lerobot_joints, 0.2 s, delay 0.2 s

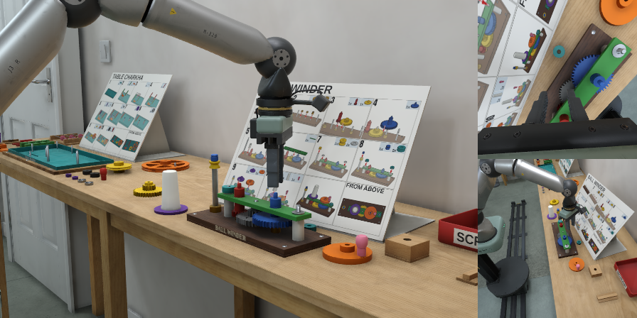R joints 13 37 -9 76 6 67 29, 612 -192 96, 0 0 -100, -79 -62 0, 32. Torso joints 391. Base. Camera -102 -1028 328, 59 79 -17, 80 -60 -1
{"j1.pos": 12.7, "j2.pos": 36.9, "j3.pos": -9.4, "j4.pos": 76.3, "j5.pos": 6.2, "j6.pos": 67.2, "j7.pos": 29.2, "grip.pos": 29, "t1.pos": 391.3, "forward.pos": 0.0, "left.pos": 0.0, "turn_left.pos": 0.0}

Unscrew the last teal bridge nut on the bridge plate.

{"j1.pos": 2.9, "j2.pos": 31.7, "j3.pos": -18.7, "j4.pos": 83.4, "j5.pos": 10.7, "j6.pos": 66.8, "j7.pos": 70.4, "grip.pos": 29, "t1.pos": 391.3, "forward.pos": 0.0, "left.pos": 0.0, "turn_left.pos": 0.0}
